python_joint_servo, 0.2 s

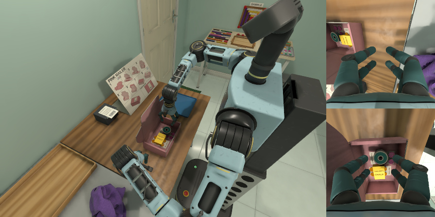R joints 85 22 -111 105 79 -69 -92, 384 -34 877, 1 0 -100, -100 4 -1, 51, tips 19 -34 130, 19 33 130, -19 33 131, -19 -34 131. L joints -4 54 -3 114 73 -91 -67, 381 295 901, 0 -34 -94, 0 94 -34, 20, tips 19 19 130, 19 -18 130, -19 -18 130, -19 19 130. Torso joints 754. Base. Camera 142 546 1636, 30 -62 -72, -90 -44 0
right.servo_j([1.486, 0.391, -1.936, 1.839, 1.371, -1.205, -1.606])
right.gripper.move(0.051)
right.move_thumb(0.019, -0.034, 0.130)
right.move_index(0.019, 0.033, 0.130)
right.move_middle(-0.019, 0.033, 0.131)
right.move_ring(-0.019, -0.034, 0.131)
left.servo_j([-0.062, 0.940, -0.044, 1.998, 1.271, -1.594, -1.167])
left.gripper.move(0.020)
left.move_thumb(0.019, 0.019, 0.130)
left.move_index(0.019, -0.018, 0.130)
left.move_middle(-0.019, -0.018, 0.130)
left.move_ring(-0.019, 0.019, 0.130)
torso.move(0.754)
base.move(0.000, 0.000, 0.000)

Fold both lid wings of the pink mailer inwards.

right.servo_j([1.514, 0.420, -1.934, 1.872, 1.398, -1.219, -1.615])
right.gripper.move(0.053)
right.move_thumb(0.018, -0.034, 0.131)
right.move_index(0.019, 0.034, 0.131)
right.move_middle(-0.019, 0.035, 0.131)
right.move_ring(-0.019, -0.035, 0.131)
left.servo_j([-0.062, 0.939, -0.046, 1.993, 1.268, -1.591, -1.171])
left.gripper.move(0.025)
left.move_thumb(0.019, 0.021, 0.131)
left.move_index(0.019, -0.021, 0.131)
left.move_middle(-0.019, -0.021, 0.131)
left.move_ring(-0.019, 0.021, 0.131)
torso.move(0.756)
